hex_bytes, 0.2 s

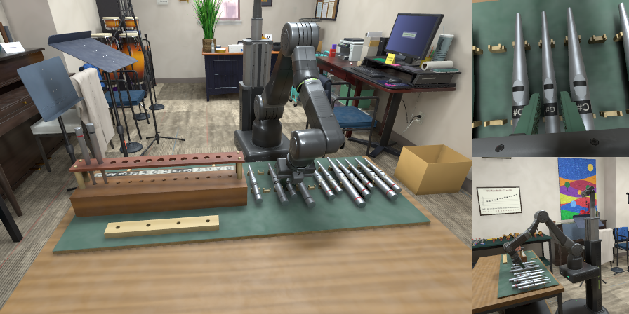R 173 505 746, -5 87 50, 99 0 10, 26. Base. Camera 541, 0 48 88, 100 0 0

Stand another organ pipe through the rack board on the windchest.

7FA800805800800800C49800800800
